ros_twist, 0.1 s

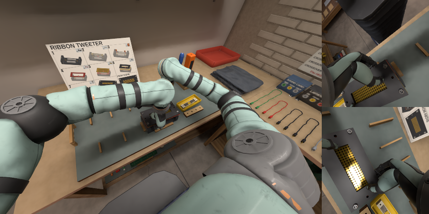R 423 -287 84, -57 -15 -81, 78 20 -59, 25, tips 12 20 104, 17 58 105, 3 58 105. L 369 -178 84, 58 9 -81, 80 12 59, 25, tips 13 -21 104, 18 -58 105, 3 -58 105. Base. Camera 134 -46 515, 52 -37 -77, -51 -86 7

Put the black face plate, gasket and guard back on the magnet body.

right_twist: {linear: {x: 0.009, y: 0.001, z: -0.017}, angular: {x: 0.00, y: 0.04, z: 0.08}}
right_gripper: {position: 0.022}
right_thumb: {thumb_x: 0.000, thumb_y: 0.000, thumb_z: 0.000}
right_index: {index_x: 0.000, index_y: 0.000, index_z: 0.000}
right_middle: {middle_x: 0.000, middle_y: 0.000, middle_z: 0.000}
left_twist: {linear: {x: -0.004, y: -0.003, z: -0.021}, angular: {x: 0.01, y: -0.01, z: 0.08}}
left_gripper: {position: 0.011}
left_thumb: {thumb_x: 0.000, thumb_y: 0.000, thumb_z: 0.000}
left_index: {index_x: 0.000, index_y: 0.000, index_z: 0.000}
left_middle: {middle_x: 0.000, middle_y: 0.000, middle_z: 0.000}
cmd_vel: {linear: {x: 0.000, y: 0.000}, angular: {z: 0.00}}
